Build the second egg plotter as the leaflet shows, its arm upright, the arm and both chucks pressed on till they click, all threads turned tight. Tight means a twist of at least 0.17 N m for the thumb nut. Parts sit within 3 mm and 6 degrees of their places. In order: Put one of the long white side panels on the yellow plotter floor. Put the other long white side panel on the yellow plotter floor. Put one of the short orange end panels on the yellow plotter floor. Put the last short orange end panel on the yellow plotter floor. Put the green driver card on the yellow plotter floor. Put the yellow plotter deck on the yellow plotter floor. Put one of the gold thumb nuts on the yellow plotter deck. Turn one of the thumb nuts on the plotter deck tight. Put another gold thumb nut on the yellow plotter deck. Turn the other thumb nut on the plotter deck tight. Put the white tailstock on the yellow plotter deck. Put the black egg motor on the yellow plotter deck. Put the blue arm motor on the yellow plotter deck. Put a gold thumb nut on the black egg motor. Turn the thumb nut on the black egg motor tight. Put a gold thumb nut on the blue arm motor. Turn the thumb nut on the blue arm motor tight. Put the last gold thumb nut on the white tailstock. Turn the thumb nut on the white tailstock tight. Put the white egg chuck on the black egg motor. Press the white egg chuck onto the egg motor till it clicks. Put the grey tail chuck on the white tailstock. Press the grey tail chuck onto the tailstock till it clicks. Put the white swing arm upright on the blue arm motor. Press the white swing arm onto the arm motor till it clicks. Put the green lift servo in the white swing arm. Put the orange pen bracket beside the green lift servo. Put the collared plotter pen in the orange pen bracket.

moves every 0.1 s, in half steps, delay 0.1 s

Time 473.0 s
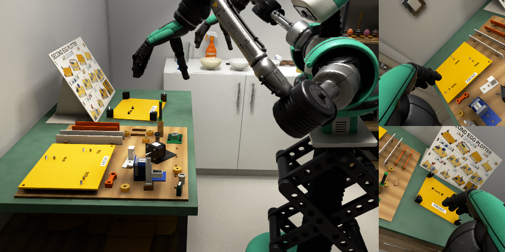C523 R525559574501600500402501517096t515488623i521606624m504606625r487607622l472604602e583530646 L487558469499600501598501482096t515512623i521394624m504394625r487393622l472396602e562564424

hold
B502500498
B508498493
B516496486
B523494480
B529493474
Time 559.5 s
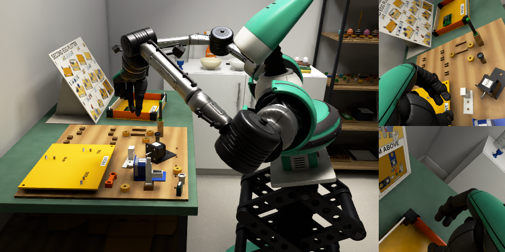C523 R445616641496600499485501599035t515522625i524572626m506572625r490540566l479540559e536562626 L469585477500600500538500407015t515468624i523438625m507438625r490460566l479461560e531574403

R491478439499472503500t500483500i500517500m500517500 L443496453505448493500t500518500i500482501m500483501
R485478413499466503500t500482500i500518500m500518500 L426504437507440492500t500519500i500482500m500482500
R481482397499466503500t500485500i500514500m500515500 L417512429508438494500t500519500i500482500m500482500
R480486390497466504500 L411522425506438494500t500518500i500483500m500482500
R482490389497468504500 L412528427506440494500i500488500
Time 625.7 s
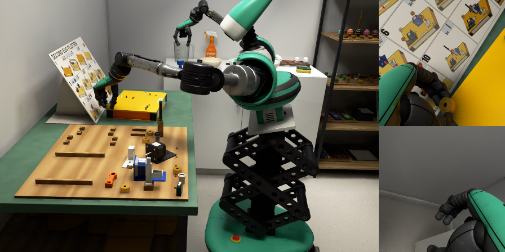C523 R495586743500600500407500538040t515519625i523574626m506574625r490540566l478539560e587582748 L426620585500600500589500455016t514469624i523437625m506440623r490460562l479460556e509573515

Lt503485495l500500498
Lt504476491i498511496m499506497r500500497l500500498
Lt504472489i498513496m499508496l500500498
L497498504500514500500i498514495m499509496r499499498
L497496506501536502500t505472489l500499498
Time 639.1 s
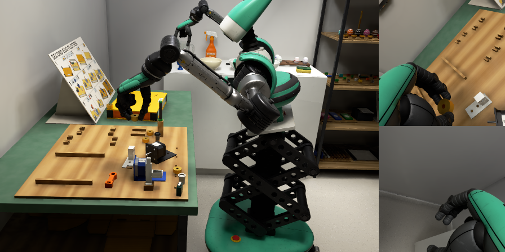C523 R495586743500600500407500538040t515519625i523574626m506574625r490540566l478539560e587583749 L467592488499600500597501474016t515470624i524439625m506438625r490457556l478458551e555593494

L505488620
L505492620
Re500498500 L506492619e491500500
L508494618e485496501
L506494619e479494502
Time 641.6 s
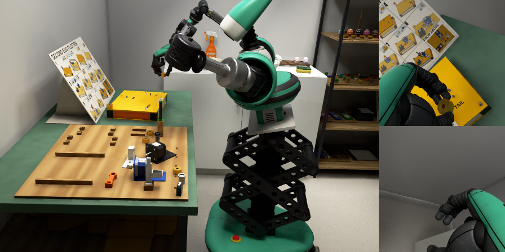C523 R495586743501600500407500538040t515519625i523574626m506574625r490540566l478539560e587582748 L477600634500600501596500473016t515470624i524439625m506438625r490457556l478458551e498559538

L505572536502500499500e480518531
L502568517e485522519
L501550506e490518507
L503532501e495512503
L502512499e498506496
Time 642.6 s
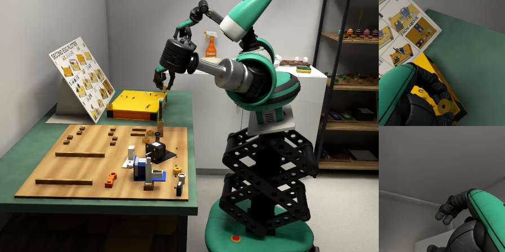C523 R495586743500600500407500538040t515519625i523574626m506574625r490540566l478539560e587583749 L478617641501600502596499473017t515470624i524439625m506438625r490457556l478458551e493563547

L499504498498500501500
L499508498496500502500
L499510498496500502500
L498510501
L500510500
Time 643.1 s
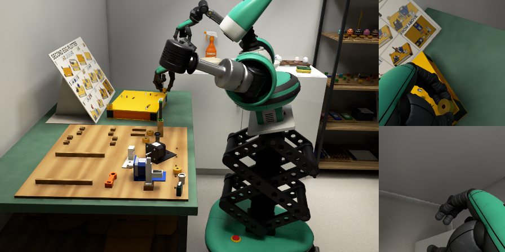C523 R495586743500600500407500538040t515519625i523574626m506574625r490540566l478539560e587583749 L478618640500600500596500473017t515470624i524439625m506438625r490457556l478458551e492564548

L500508500
hold
hold
L502502499500548500500t501485496m500509496e510510459
L502502499500594500500t501484495i499506498
L501502497502616499500
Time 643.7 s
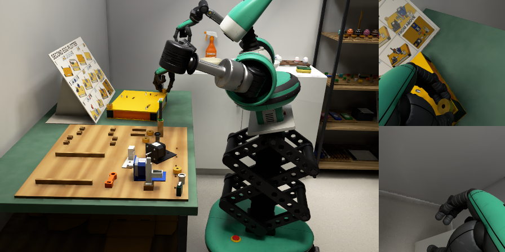C523 R495586743500600500407500538040t515519625i523574626m506574625r490540566l478539560e587583749 L478619641500600500593500464016t515470624i523439625m506438625r490457556l478458551e493565546

L502502499502612499500m499510496
L501502502502608499500
L501502502502606499500e498540488
L500502500502606499500e487554509
L500502500502612499500
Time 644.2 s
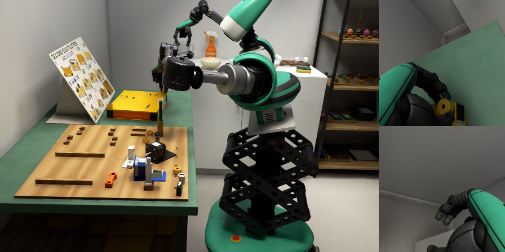C523 R495586743500600500407500538040t515519625i523574626m506574625r490540566l478539560e587583748 L478619641500600499525499403016t516470624i524439625m506438625r490457556l478458551e495575534

L501502502502618499500
L501502502502622499500
L503502501500624500500
L503502501499624498500e474504609
L503502501499626498500e481488614
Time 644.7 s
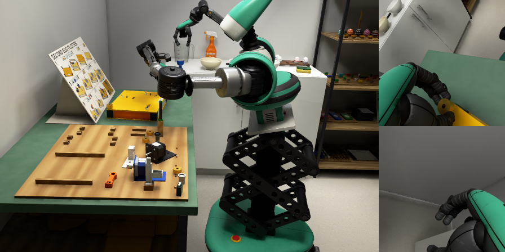C523 R495586743501600500407500538040t515519625i523574626m506574625r490540566l478539560e587582748 L478619641499600501432500427016t516470624i524439625m506439625r490457556l478458551e488586549

L503500501499626498500
L503500501498626501500t498484495m500509496e501460608
L504502503498624501500e513426597
L504502500497610499500t499490497i499504499m500505498e522410579
L503502501497570499500t500498500i500501500m500501500e519438549
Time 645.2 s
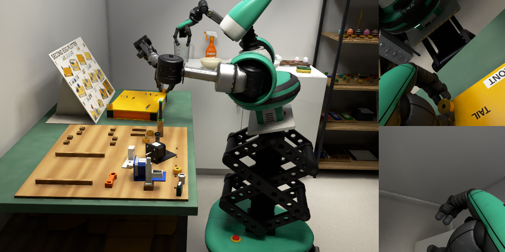C523 R495586743501600500407500538040t515519625i523574626m506574625r490540566l478539560e587582748 L478619641499600501403499525016t517470624i524439625m506439625r490457556l478458551e487578575

L503500501499514498500t500501500i500499500m500499500
L500500500500448500500i500498500m500498500e498492470
L500498500500398500500t499501500i500498500m500497500
L499496498500376500500i500498500e497494400
L500496500502372499500t500501500
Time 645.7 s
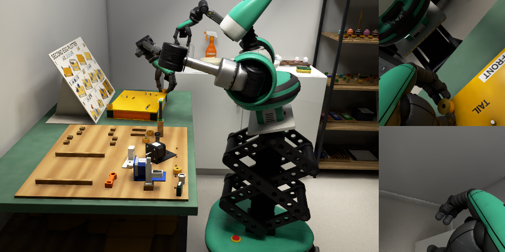C523 R495586743500600500407500538040t515519625i523574626m506574625r490540566l478539560e587583748 L478620641499600500402499520021t516473625i524437625m506437625r490457556l478458551e488570575

L500496500503372501500e514480382
L500498500503372501500m500498500r500501502l500501501
L499498498503372501500i500499500e536464388
L501498497504374500500t500499500r500500503l500500502e549448404
L502496499504380500500r500500503l500500503
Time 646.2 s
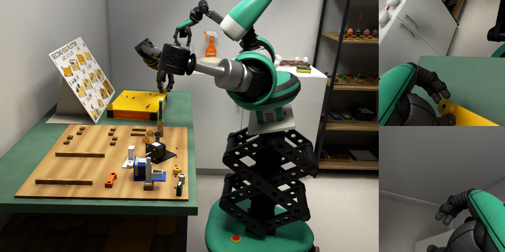C523 R495586743501600500407500538040t515519625i523574626m506574625r490540566l478539560e588582748 L478620641499600499438498422024t516474625i524435625m506434625r490457557l478459551e492566548

L502498499503386501500t499500500r500500503l501501503e559416462
L499494503503394501500t499500500i500499501r500502505e568388500
L502494504503402501500r500502504l500500502
L503496501503410501500i500499500r500502503l500500502e602354586
L501496497501420502500r500500502e596382592
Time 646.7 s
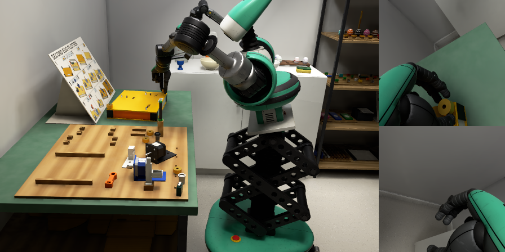C523 R495586743501600500407500538040t515519625i523574626m506574625r490540566l478539560e587582748 L478619641500600500529500404025t515474625i524434626m506434625r490459563l478460555e507542542

L498498496499430503500r500500501l500500502e561434563
L499500498498436501500r500500501e521476536
L497498499500432500500r500500501l500500501e506490528
L499498498500414500500m500499501e487502536
L501500502501392502500r500500501l501501501e460522544
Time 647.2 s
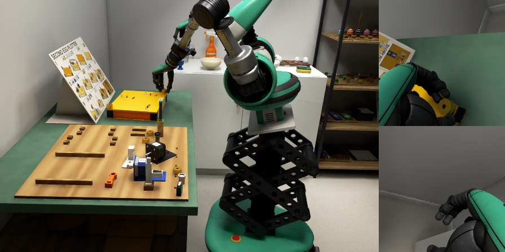C523 R495586743501600500407500538040t515519625i523574626m506574625r490540566l478539560e587582748 L478619640500600500579500439025t515473625i524433625m506434625r490460565l478460558e520526556

L501500502501378502500e434544555
L501502502500374500500e419566565
L499502498499372498500l500501501e430568578
L502502499499372498500
L504502500499372498500
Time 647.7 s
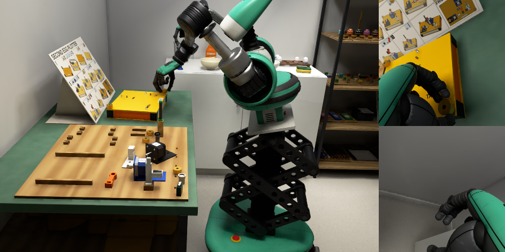C523 R495586743501600500407500538040t515519625i523574626m506574625r490540566l478539560e587583748 L477619641499600501594500535025t515473625i524433625m506433626r490460566l479461559e506537570

L507500501499380498500t500499500i500502501m500504500
L504502500499418498500t500497499i499500500m500502499
L502500499499462498500t500491498i499503499m500504498r500500499l501499499
L501500497499490498500t500497500i500503500m500502500r500500501l501500500
Lt500497500i500503500m500502500r499500500
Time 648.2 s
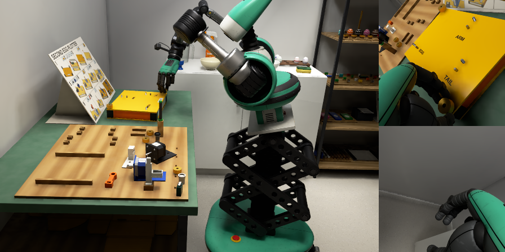C523 R495586743500600500407500538040t515519625i523574626m506574625r490540566l478539560e587583749 L478620641499600500539500592021t515471624i523435625m506436625r490460566l479461559e503544586

Lt501491498i500505499m500504499r500500498l500500499
Lt501484495i499507498m500507497r500500497l500500497
Lt501490497i499504499m500503499r500500497
Lt500490497i499505499m500504499r500500497l501499497
L499500498500508500500t500489497i499506499r500500497e504494498
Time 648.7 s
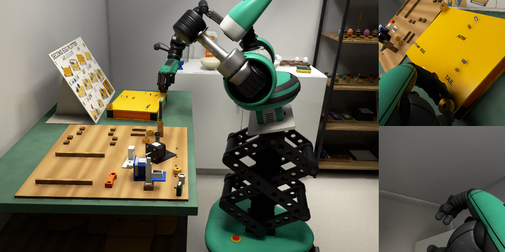C523 R495586743500600500407500538040t515519625i523574626m506574625r490540566l478539560e587583749 L478619641499600500539500592017t516469624i524437625m506438624r490460563l479461557e503544586

L499502498500544500500i499506498l501499498e506484477
L498504496500586500500r500500497l500500498
L498504496500612500500t501489497l500500498e485498415
L496502497500616500500
L497502499500616500500r500499498l500499498
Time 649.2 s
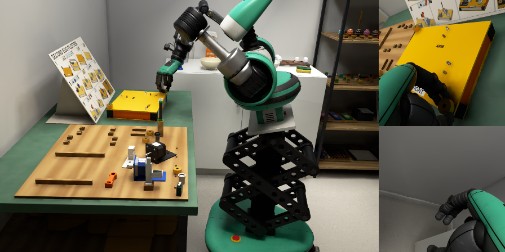C523 R495586743500600500407500538040t515519625i523574626m506574625r490540566l478539560e587583748 L478620640499600500577500563017t515470624i523437625m506439625r490460559l479460553e503542577

L497502499500616500500e495514392
L500502500500618500500
L500502500500618500500t500488497r500499498l500499499e501536386
L500502500500616500500
L500502500500612500500
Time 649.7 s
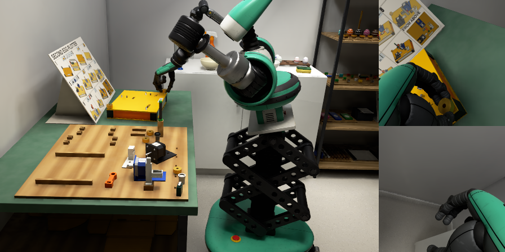C523 R495586743500600500407500538040t515519625i523574626m506574625r490540566l478539560e587582748 L478620640500600500595500468017t516470624i523437625m506439625r490459557l478459551e501547550

L498502501502604499500r499498499e497556431
L498502501502596499500
L499502503502592499500
Re500502500 L499504503502594499500e469598485
L499504503501598497500e460616505
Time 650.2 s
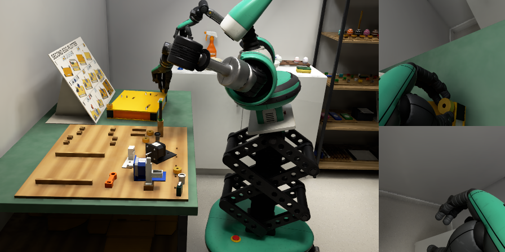C523 R495586743500600500407500538040t515519625i523574626m506574625r490540566l478539560e587582748 L478619641499600499535500406017t515469624i523437625m506438625r490457556l478458551e499560535

L498504501501604497500t500490497i500504499m500503499
L498502501501612497500m500502499
L501504502501616497500
L501504502499618498500i499505499
L504504503499618498500t500489497i499506499m500504499e471516608
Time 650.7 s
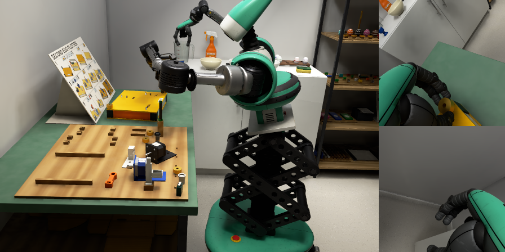C523 R495586743500600500407500538040t515519625i523574626m506574625r490540566l478539560e587582748 L477619641499600501447500415017t516469624i524437625m506438625r490457556l478458551e490580544

L504504503497618499500t500487496i499507498e480496612
L504504500497618499500
L504504500497618499500t500488497i499506498e498486607
L504504500497618499500t500489497i499505499e508464600
L504502500497608499500t500491498i499503499m500502500e519430583
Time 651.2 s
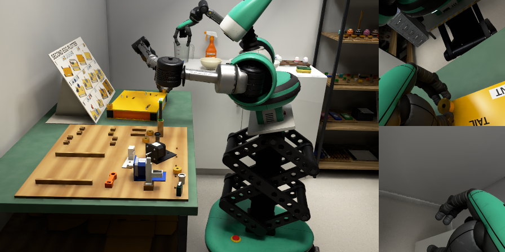C523 R495586743500600500407500538040t515519625i523574626m506574625r490540566l478539560e587583749 L478620641499600502400499500016t515470624i524438625m506439625r490457556l478458551e486581569

L502502499497534499500t500496499i500501500m500501500e514438531
L500502500497444499500t499500500i500499500m500499500
L499502498498388501500t500501500i500499500m500498500e494496417
L499500498500372500500t500501500i500498500m500497500e500492394
L499498498502370499500t501501500
